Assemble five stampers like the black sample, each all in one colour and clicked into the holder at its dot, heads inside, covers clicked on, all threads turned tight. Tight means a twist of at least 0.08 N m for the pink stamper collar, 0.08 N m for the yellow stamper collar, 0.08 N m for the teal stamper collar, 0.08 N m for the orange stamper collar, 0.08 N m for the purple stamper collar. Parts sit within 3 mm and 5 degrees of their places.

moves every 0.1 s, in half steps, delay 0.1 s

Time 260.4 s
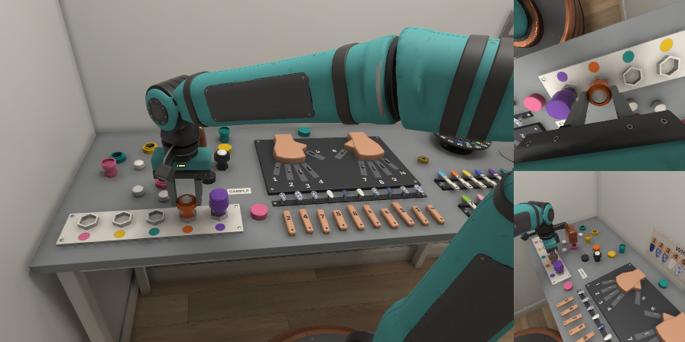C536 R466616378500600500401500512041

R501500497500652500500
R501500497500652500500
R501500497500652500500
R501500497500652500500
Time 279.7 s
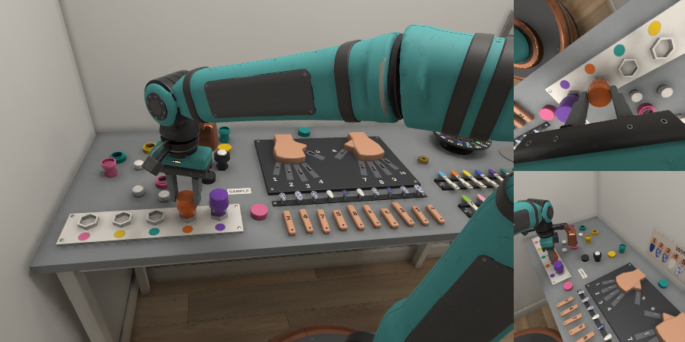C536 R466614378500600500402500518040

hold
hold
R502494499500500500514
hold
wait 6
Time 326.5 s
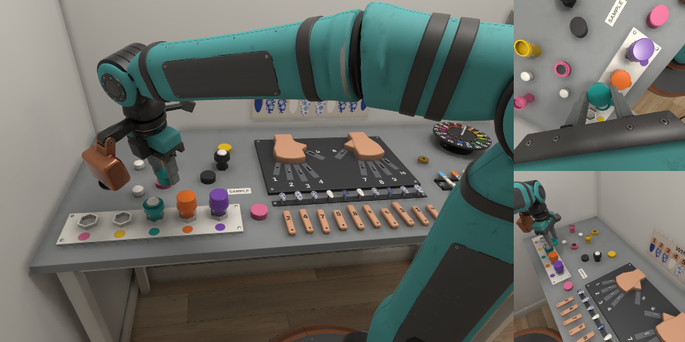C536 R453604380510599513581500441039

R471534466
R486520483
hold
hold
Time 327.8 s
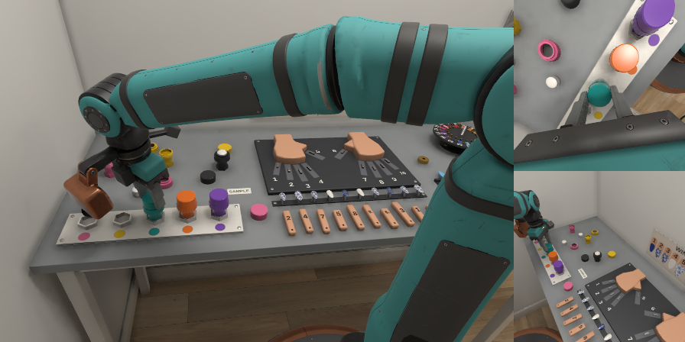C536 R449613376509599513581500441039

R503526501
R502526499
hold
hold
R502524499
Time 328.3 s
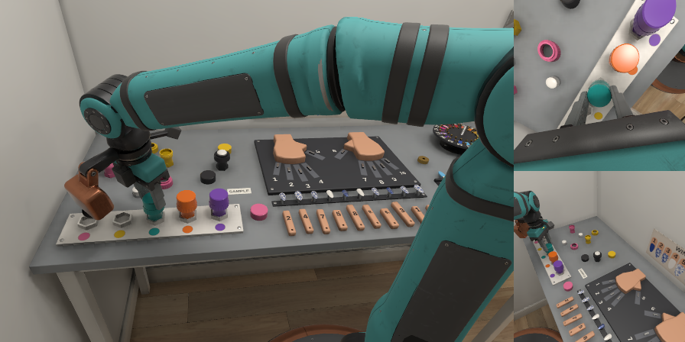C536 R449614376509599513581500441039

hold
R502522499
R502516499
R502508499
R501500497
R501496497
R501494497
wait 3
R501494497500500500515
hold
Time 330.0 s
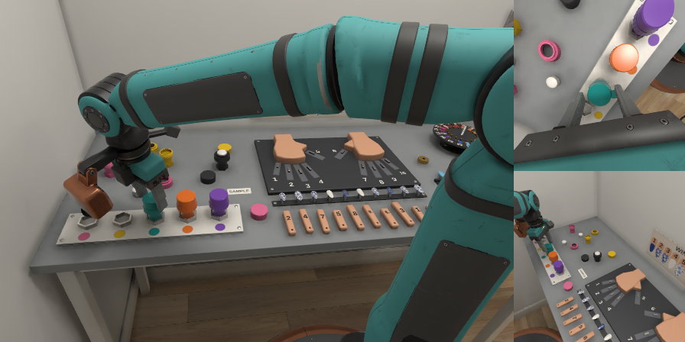C536 R449612376509599513581500441054

R496438564498538504500
R492444602496564505500
R488456631494586509500
R485472645495602510500
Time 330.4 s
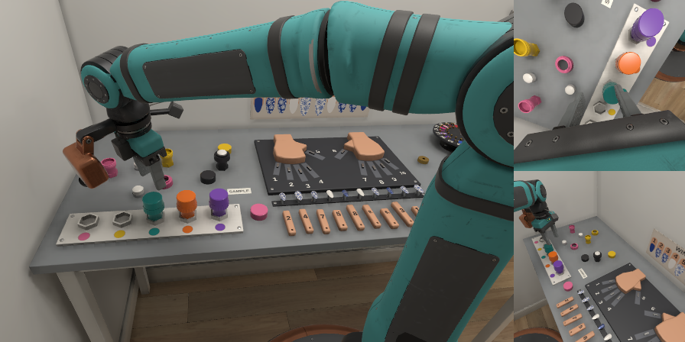C536 R448603388510599508562500421054

R486486649496610512500
R485500652499614513500
R486514653499614513500
R486530646500606512500
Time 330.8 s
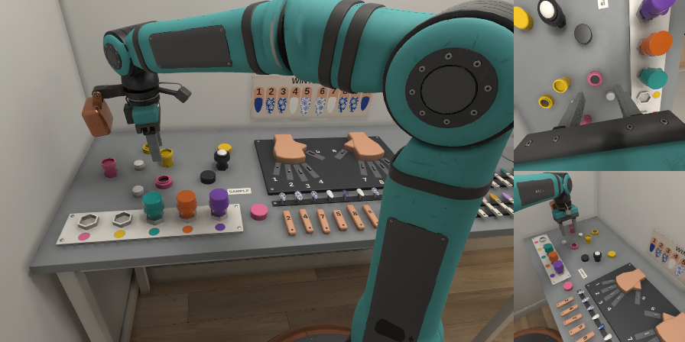C536 R445602411506600500507500400054

R488548631502590511500
R490556599503568508500
R495560563503544505500
R496548531
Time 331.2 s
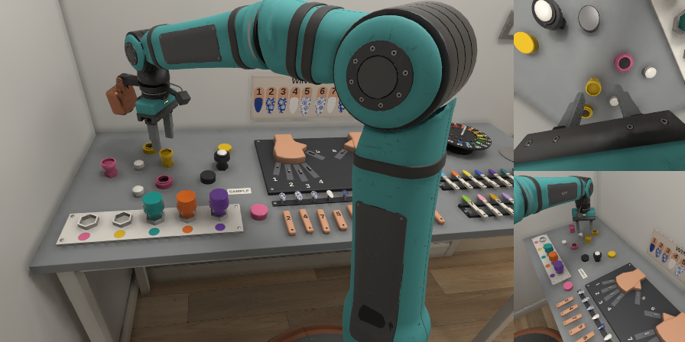C536 R443610429501600499466499406054

R499530510504510502500
hold
R502502499
hold
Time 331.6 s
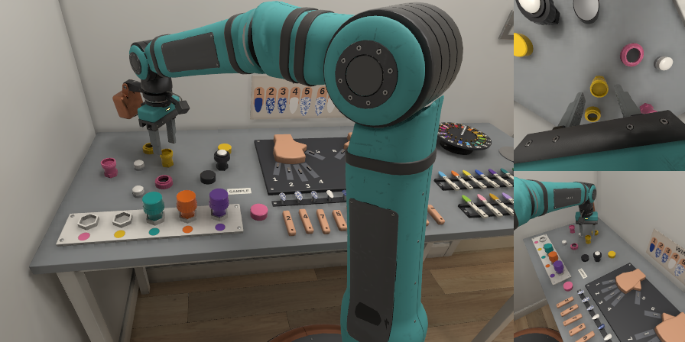C536 R443614431500600500461500408054

R502498499500500500500
hold
R502504499
R502514499
R501526497
R501532497
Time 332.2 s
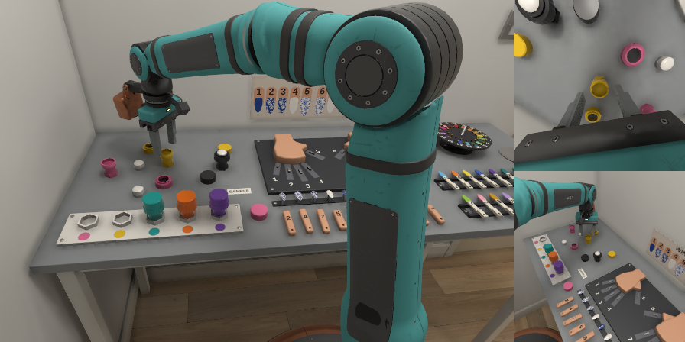C536 R443616431500600500461500408054

R501532497
R502524499
R503516498
hold
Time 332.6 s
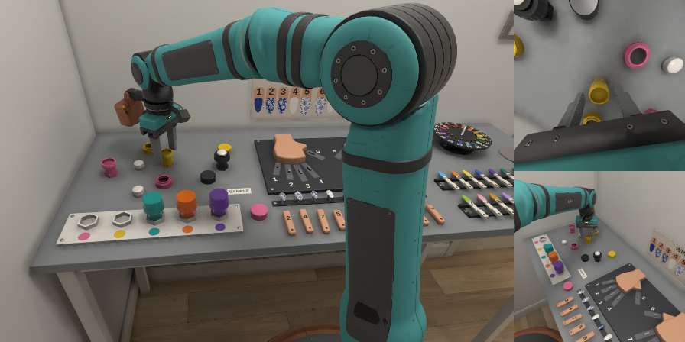C536 R443621431500600500461500408054

hold
hold
R502498499500500500460
R502498499500500500460
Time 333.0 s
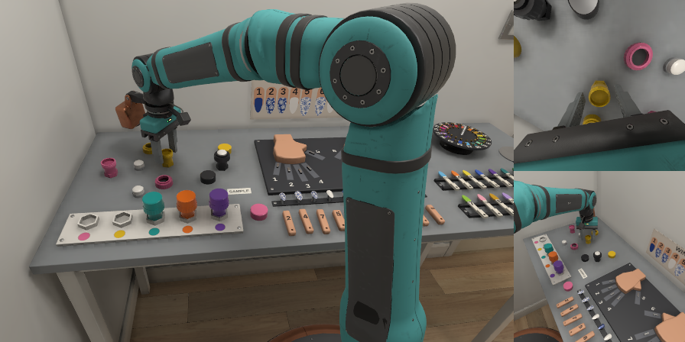C536 R443622431500600500461500408054

R502498499500500500460
R501496497500500500490
R501496497500500500490
R501496497500500500490
hold
R502498499
hold
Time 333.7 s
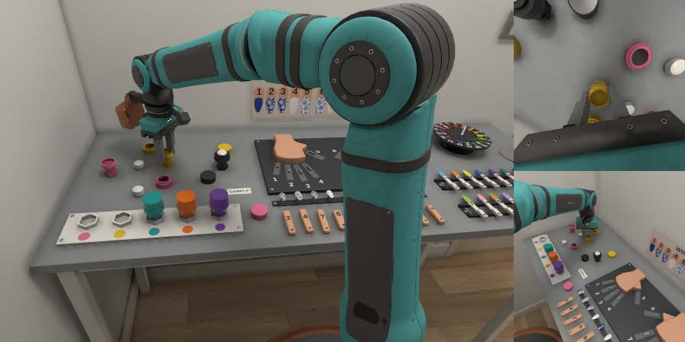C536 R443622431500600500461500408034

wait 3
R500474496
R500448488500502500500
R493418459501506502500
R489404427501510502500
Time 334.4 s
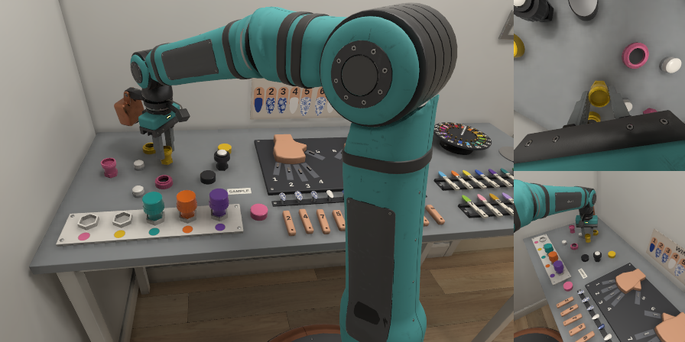C536 R442616430500600500461500408034

R478408388501512502500
R476426361500516500500
R471450343500518500500
R470472334500518500500
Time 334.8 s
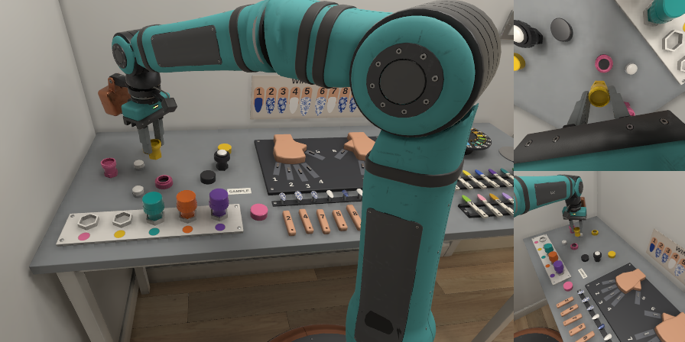C536 R439604411500600501454501411034

R468494331498518501500
R469512332498518501500
R472530345498516501500
R476544366498514501500
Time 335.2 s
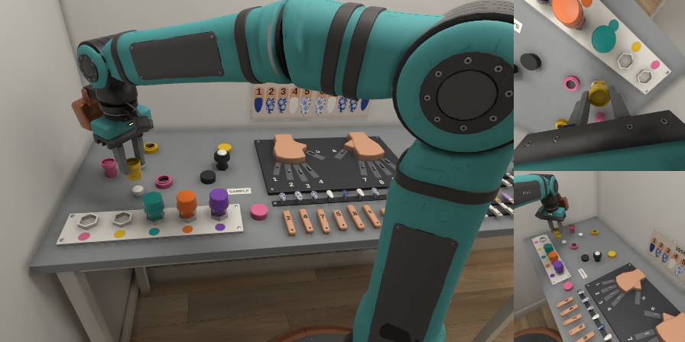C536 R434605386500600501445501416034

R484552401498510501500
R491552437
R497538469
R499522487500502500500
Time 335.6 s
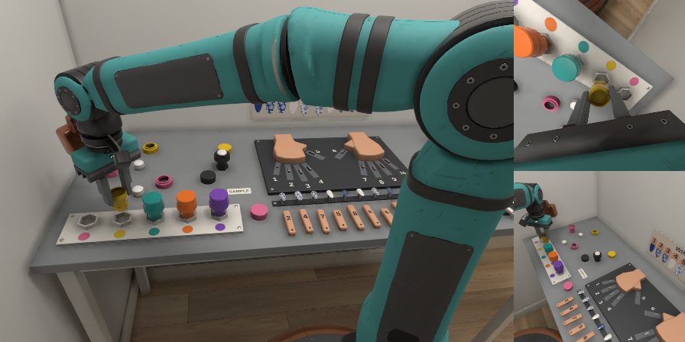C536 R432613373500600500442500419034

hold
hold
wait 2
R503506498
R503516498
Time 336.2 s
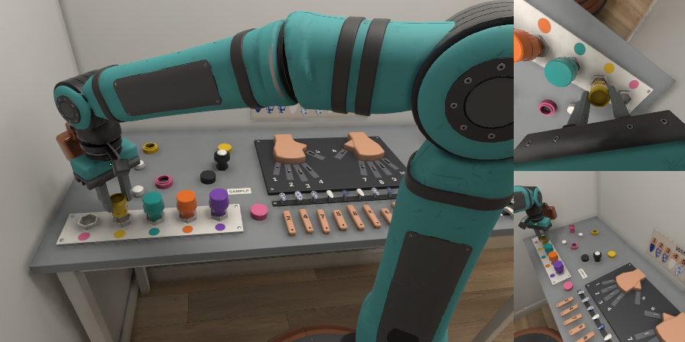C536 R431614373500600501442500419034

R503522498
R502522499
R502520499
R502520499
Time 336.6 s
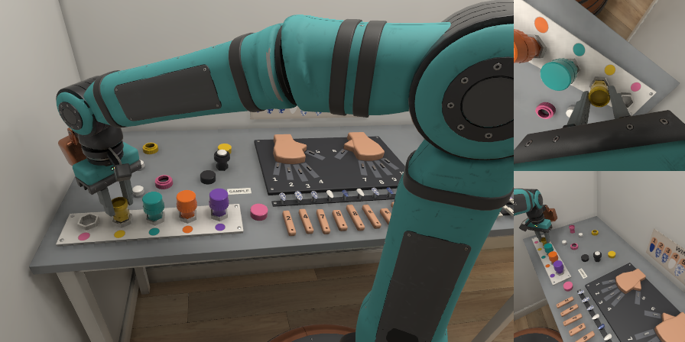C536 R432617373500600501442500419034

R502522499
R502528499
R502532499
R502534499
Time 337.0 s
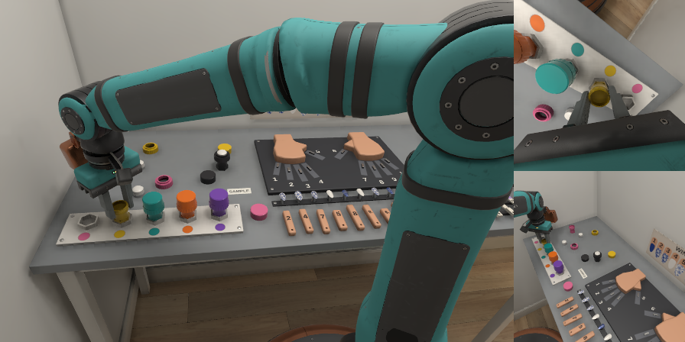C536 R432620373499600501442500419034

R502530499
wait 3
R502520499
R502508499
R502500499
R502494499
hold
hold
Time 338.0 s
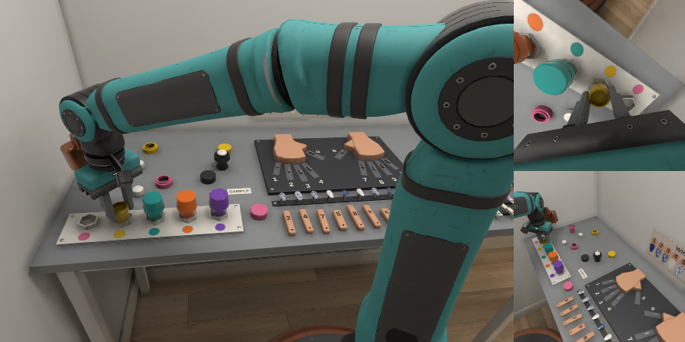C536 R431620373499600501442500419034

hold
R503494498500500500511
hold
hold
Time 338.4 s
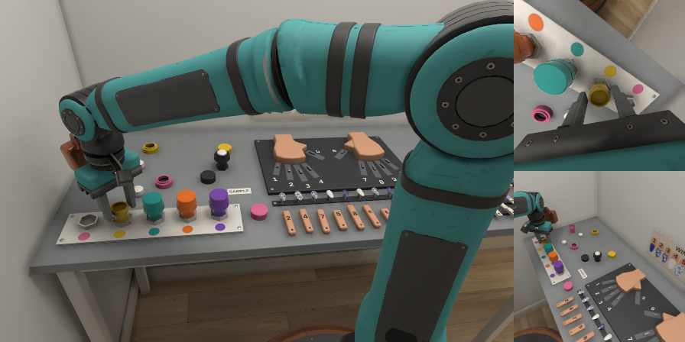C536 R432619373499600500442500419045

R501496497
R501492497
R502472499
R502446503500496500500
R504414528500486500500
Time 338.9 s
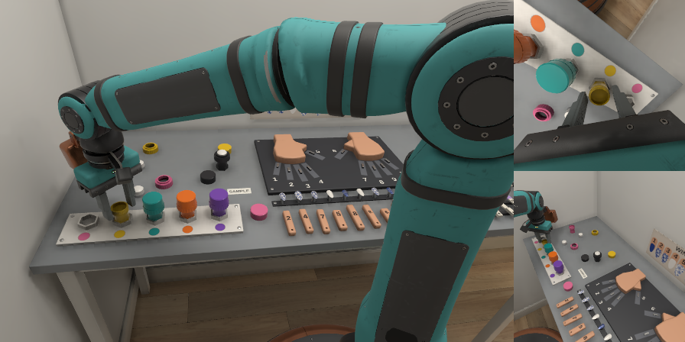C536 R432617373500600500442500419045

R503398560500472500500
R506424598500460500500
R507470626500452500500
R507532619502452499500
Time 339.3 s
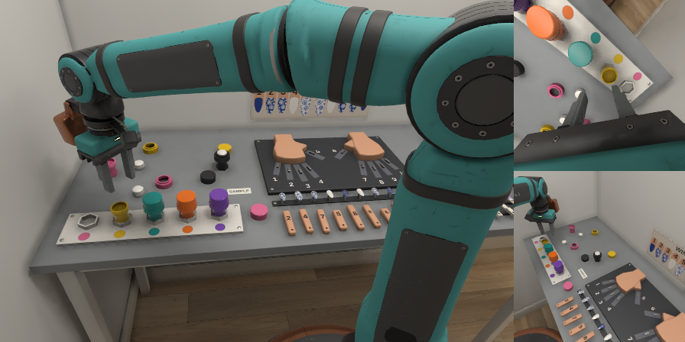C536 R432605382499600500454500411045

R506574596502456499500
R505586556502468499500
R504578528
R504550510
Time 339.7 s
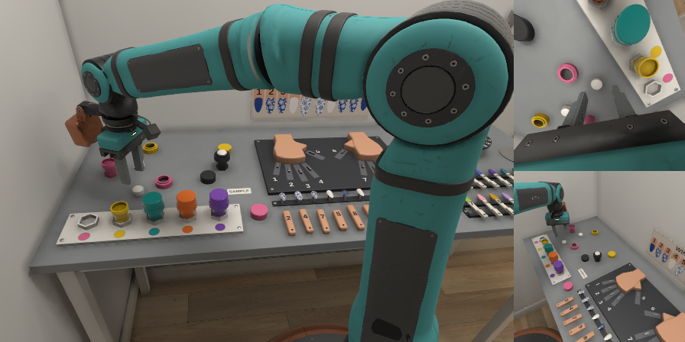C536 R432616397500600500475500403045

R502526503500496500500
hold
hold
hold
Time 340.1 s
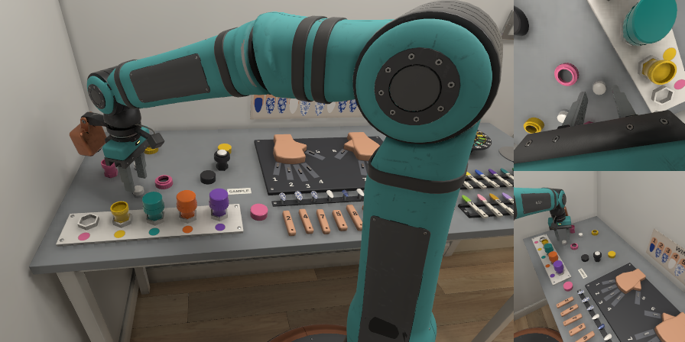C536 R433620398500600500477500403045

hold
R501506497
R502516496
R502524496
R502528499
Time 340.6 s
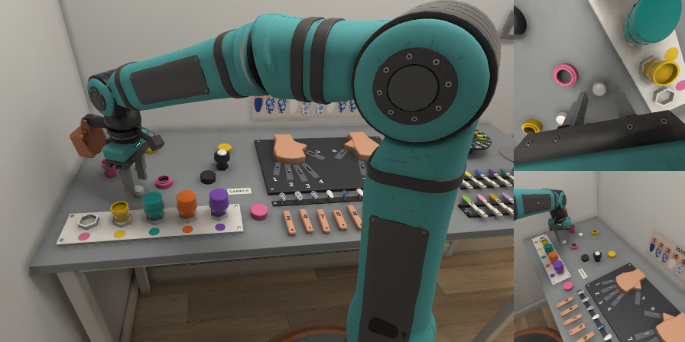C536 R433622398500600500477500403045

R502522499
R502516499
hold
hold
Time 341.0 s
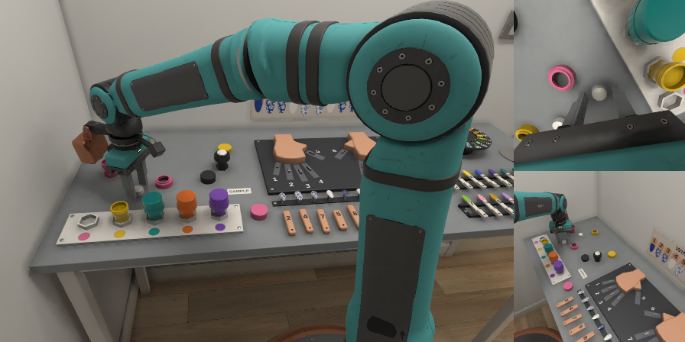C536 R433625398500600500477500403045

R501500497
R501498497501500502476
hold
hold
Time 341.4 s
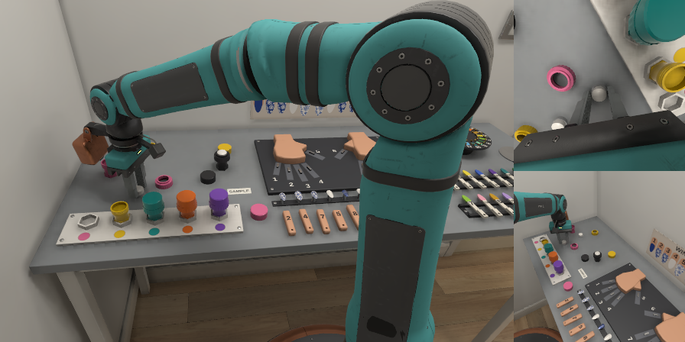C536 R432626398500600500477500403025

R502498499
R502498499
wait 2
R502470496
R501440490
R499404461
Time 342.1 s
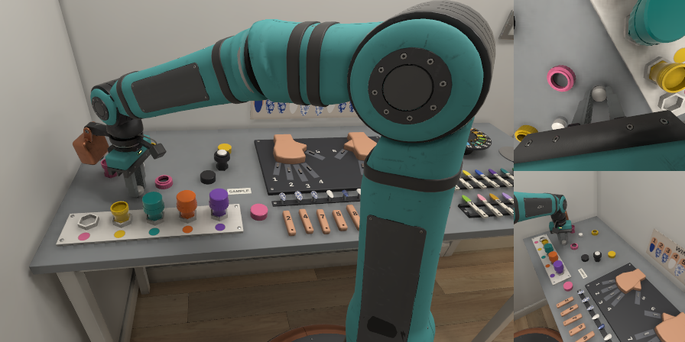C536 R432624398500600500477500403024

R499388427
R498406390499498498500
R497442369
R497482381
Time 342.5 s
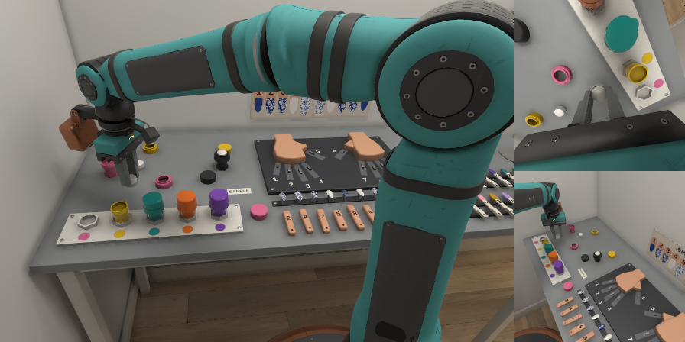C536 R432611389500600501477500403024

R498506411
R500514448
hold
hold
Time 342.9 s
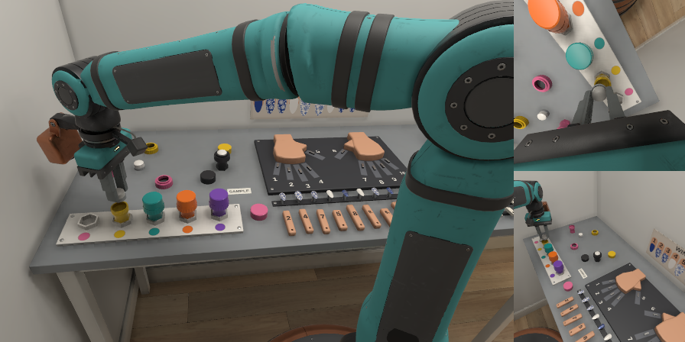C536 R432609374500600500478500402024

R501500494
hold
hold
R501506497
R501514497
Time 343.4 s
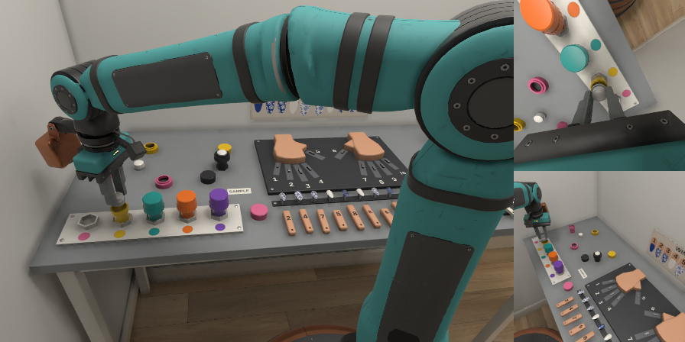C536 R432610373500600500478500402024

R501520497
R502520499
R502518499
R502516499
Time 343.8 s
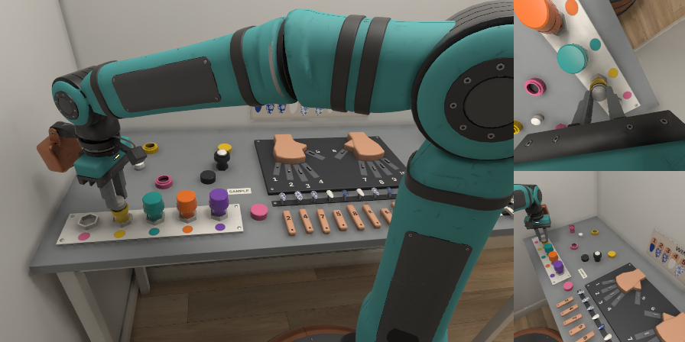C536 R431613373500600500478500402024

hold
hold
hold
hold
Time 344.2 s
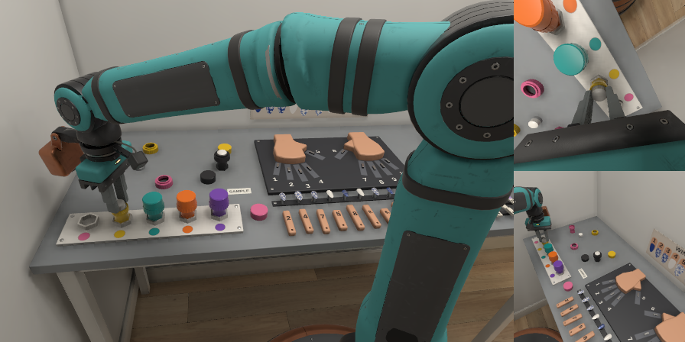C536 R431615373500600500478500402024

R502498499500500500535
hold
hold
hold
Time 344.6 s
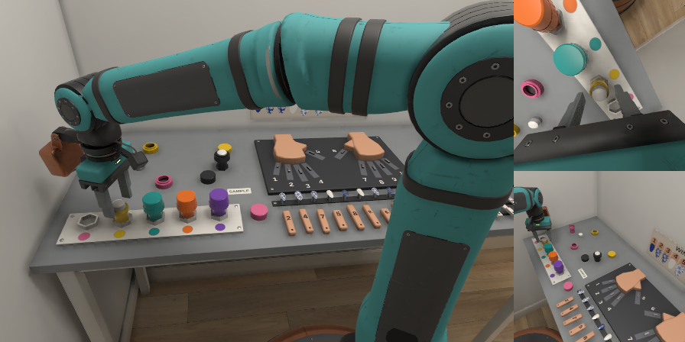C536 R431615373500600500478500402060

R502494499
R502474503500498500500
R501452516501492502500
R498436553501476502500
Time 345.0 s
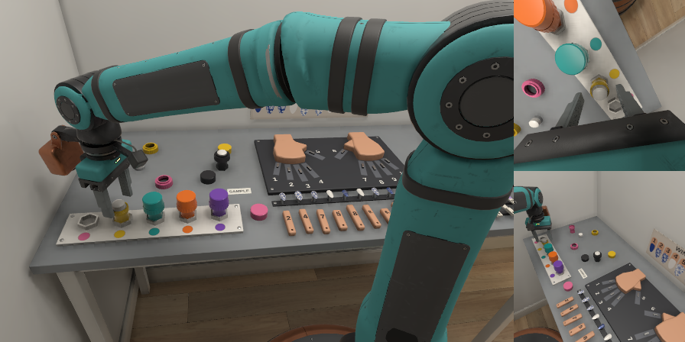C536 R431613374500600500479500402059

R495432596501458502500
R492442636502438499500
R491456660502424499500
R490472670502414499500
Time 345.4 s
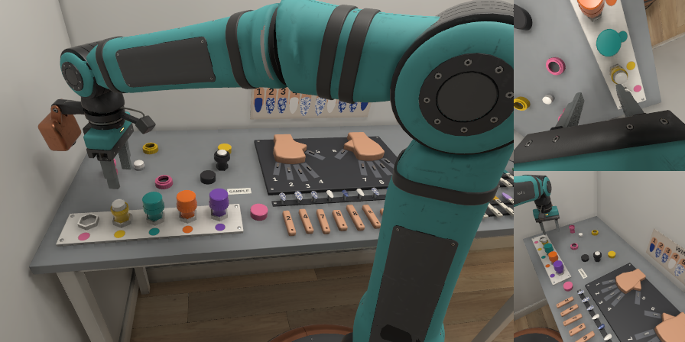C536 R430604391500600500506500400059

R493484675500408500500
R493496675500404500500
R491510676500402500500
R492526673502404499500
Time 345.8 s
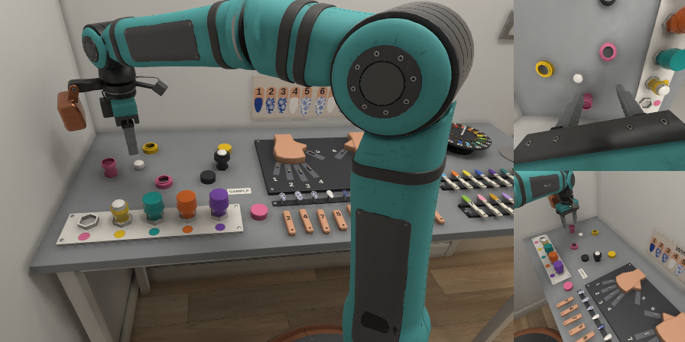C536 R428602418500600500553500415059

R492544666503410501500
R494564646503420501500
R496578621501434502500
R497580580500454500500
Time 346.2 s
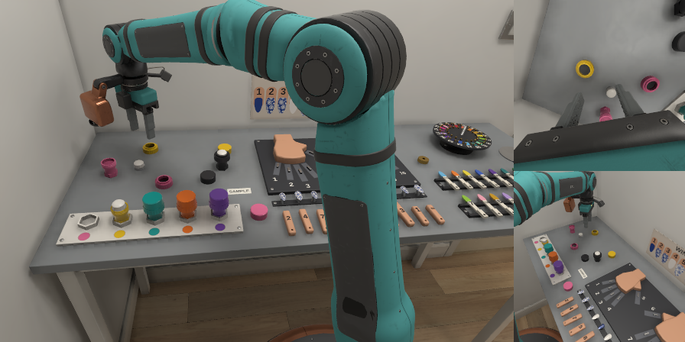C536 R427611442500600500585500447059

R498570546502472499500
R500546519502486499500
hold
hold
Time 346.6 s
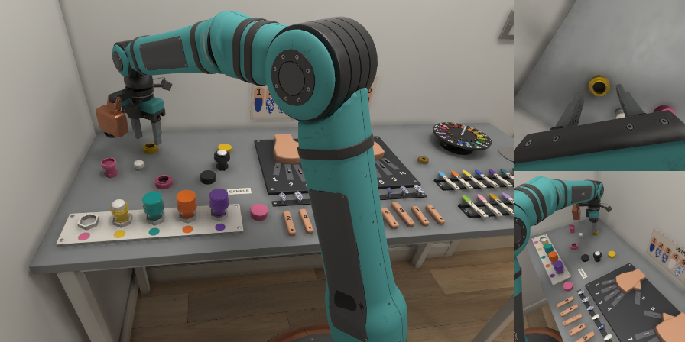C536 R426620448500600500591500458059

hold
hold
R501508497
R501520497
R501530497
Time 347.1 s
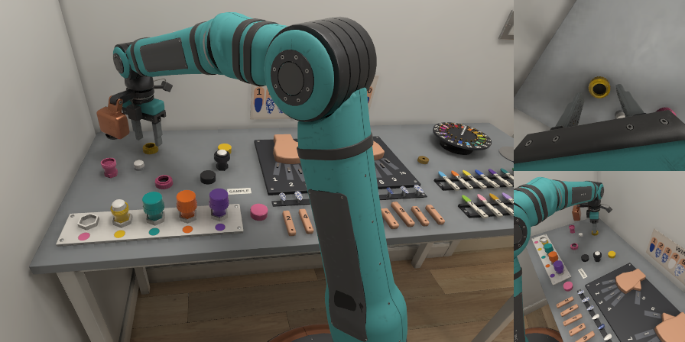C536 R426621448500600500591500458059

R502532499
R502526499
R502520499
hold
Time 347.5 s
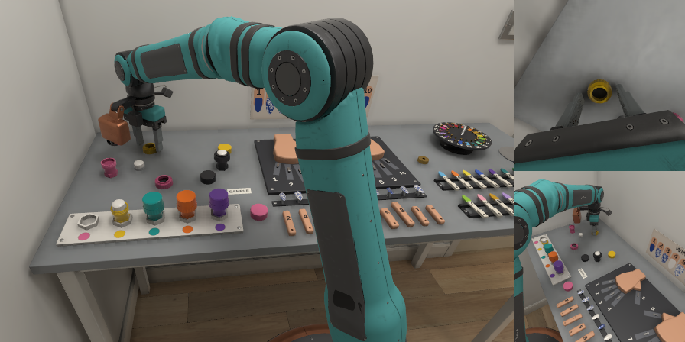C536 R426626448500600500591500458059

hold
hold
R501498497500500500460
R501496497500500500460
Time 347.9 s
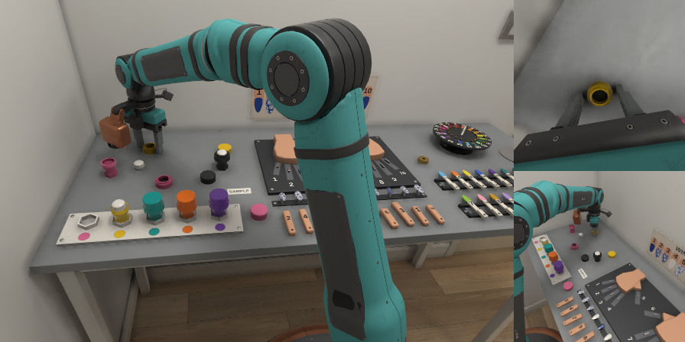C536 R426627448500600500591500458059

R502496499500500500460
R503496498500500500490
R503496498501500502490
R502498499501500502490
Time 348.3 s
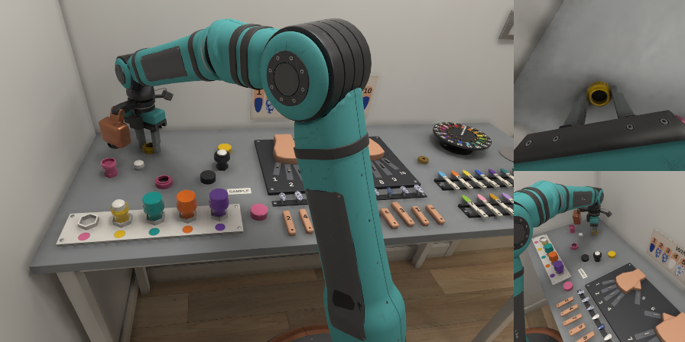C536 R426627448500600500591500458041

hold
R502498499500500500500
hold
hold
R501496497
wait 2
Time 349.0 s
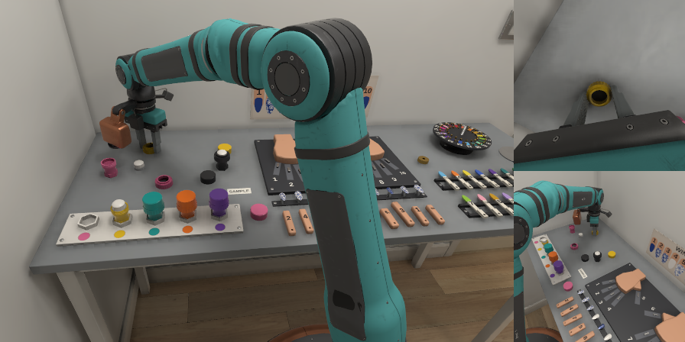C536 R426627448500600500591500458041

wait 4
R501472494500496500500
R503446486500492500500
R505418459500476500500
R507402425500458500500
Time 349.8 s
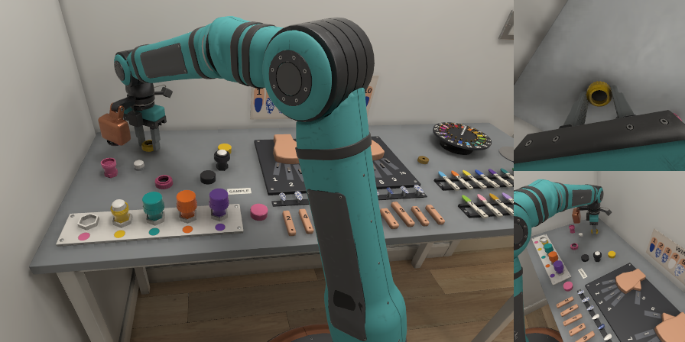C536 R426622446500600500592500461041

R509406388500436500500
R511420360500422500500
R512442343500412500500
R512460333500406500500
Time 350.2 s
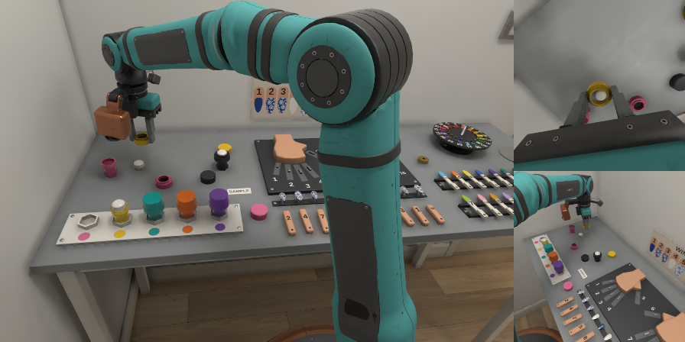C536 R428609428500600501600500498041

R512476329500402500500
R512486326500402500500
R512494326499404498500
R514498328497410499500
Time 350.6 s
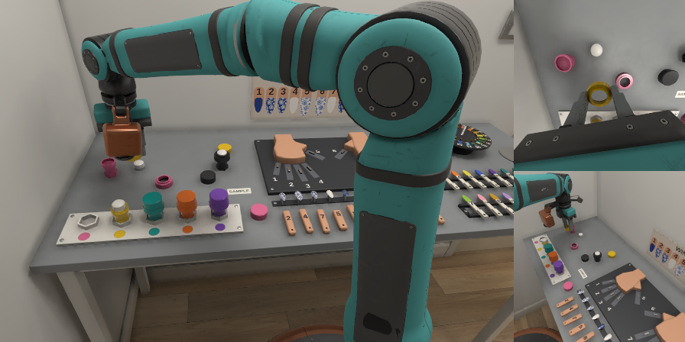C536 R429606402500600501588500548041

R513502338497420499500
R512504352498434501500
R510510385500454500500
R507514417500472500500
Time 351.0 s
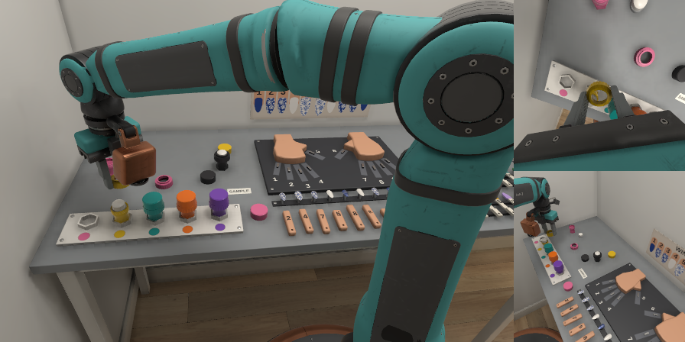C536 R431607378500600501563499577041

R505514452
hold
hold
hold
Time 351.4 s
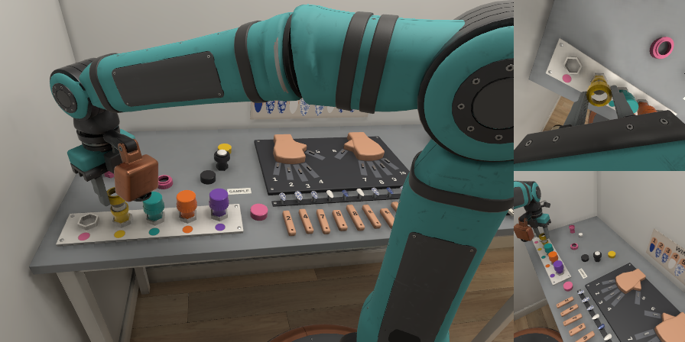C536 R432609373500600501559500581041

R502498499500498500500
hold
hold
R501498497500500500500
hold
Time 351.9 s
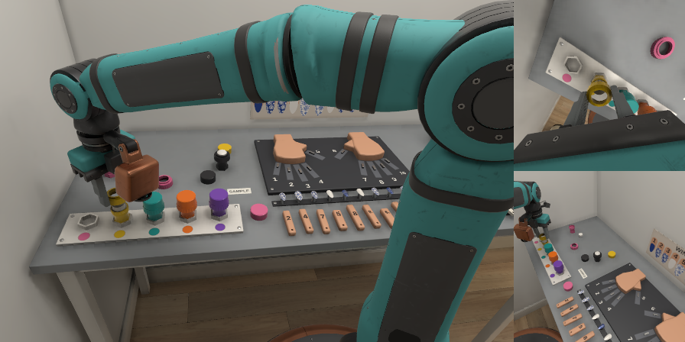C536 R431609373500600501558500581041

hold
R502508499
R502518499
R502524499
R502526499
R502522499
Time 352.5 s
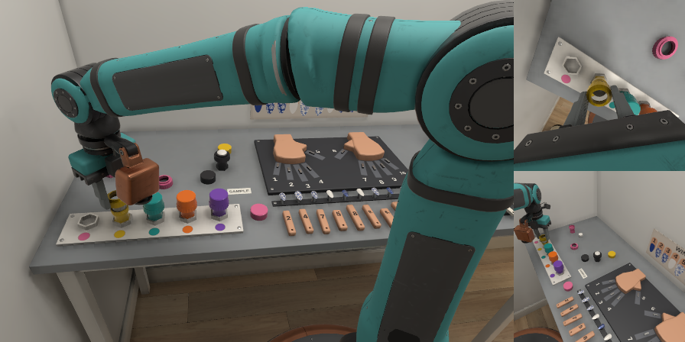C536 R431612373500600501558500581041

R502518499
R501514497
R501512497500508500500
R501508497500544500500
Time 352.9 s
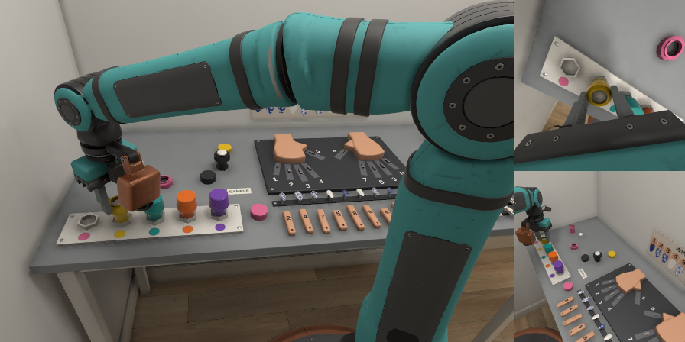C536 R431615373500600501558500581041

R502504499500588500500
R501502497501624502500
R501502497501642502500
R501502497501648502500
